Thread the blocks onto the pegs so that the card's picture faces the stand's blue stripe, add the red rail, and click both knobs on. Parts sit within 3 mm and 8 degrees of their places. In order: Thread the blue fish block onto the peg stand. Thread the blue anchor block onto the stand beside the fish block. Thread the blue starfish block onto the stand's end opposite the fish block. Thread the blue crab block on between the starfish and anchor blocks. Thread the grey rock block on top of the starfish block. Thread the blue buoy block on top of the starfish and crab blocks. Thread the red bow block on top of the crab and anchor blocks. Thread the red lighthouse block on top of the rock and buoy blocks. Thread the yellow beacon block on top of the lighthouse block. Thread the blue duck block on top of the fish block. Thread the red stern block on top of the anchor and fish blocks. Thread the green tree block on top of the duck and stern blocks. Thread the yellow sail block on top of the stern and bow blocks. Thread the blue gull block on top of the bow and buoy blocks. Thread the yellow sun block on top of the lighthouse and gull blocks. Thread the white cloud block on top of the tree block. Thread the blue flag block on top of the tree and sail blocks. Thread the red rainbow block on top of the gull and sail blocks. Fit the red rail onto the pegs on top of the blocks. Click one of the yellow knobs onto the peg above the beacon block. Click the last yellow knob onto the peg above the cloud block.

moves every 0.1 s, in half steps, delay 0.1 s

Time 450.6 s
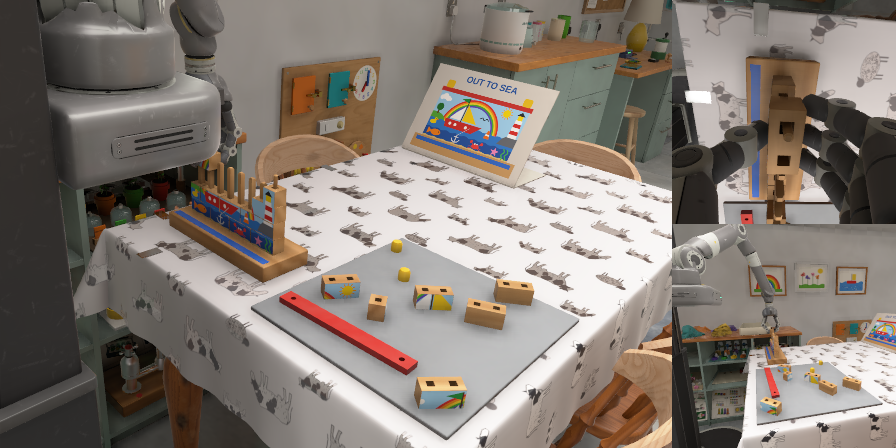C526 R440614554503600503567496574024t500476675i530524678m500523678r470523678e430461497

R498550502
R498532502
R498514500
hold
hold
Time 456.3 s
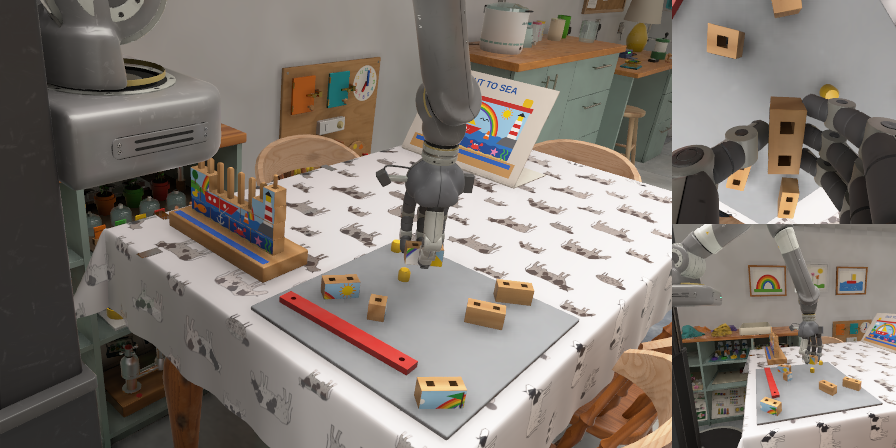C526 R549626495500600503502497600025t500476675i530524678m500524678r470524678e516471460

R406438578500524500500t500511496i500494498
R405444575498526502500
R401448575500528502500t500510497m500495498r500494498
R397452570500528500500
R392452568500528500500
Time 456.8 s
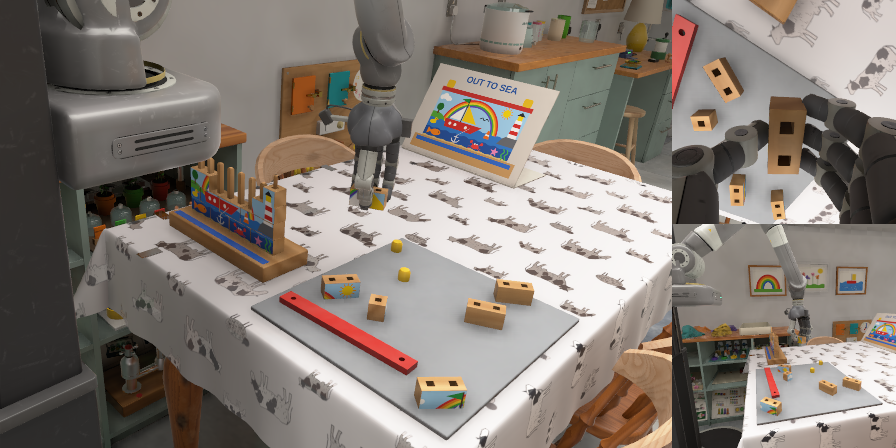C526 R522609516501600503527496596025t500476675i530524678m500524678r470524678e493456473

R388456561500530502500
R385460557500530502500
R382464552500528500500
R378466548500526500500e397478516
R377470543500524500500
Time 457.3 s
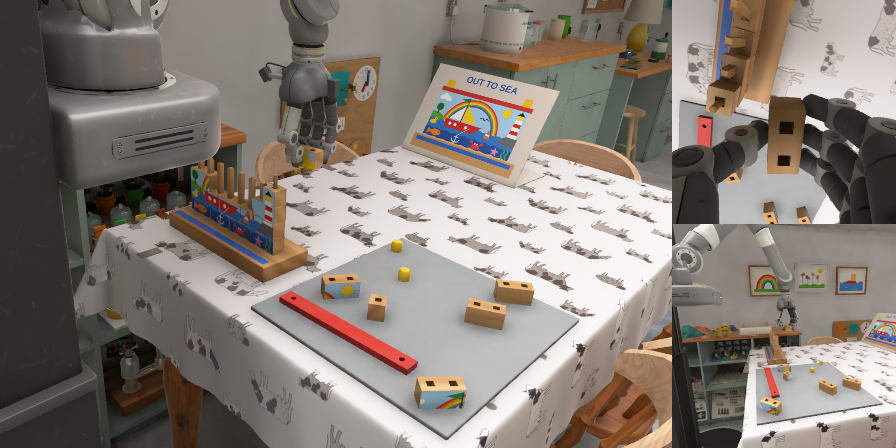C526 R490598532502600503553496585025t500475676i530524678m500524678r470523678e466447481

R375474541500522500500
R380484536500520500500
R389496529500516500500
R418510521500508500500
R452520511
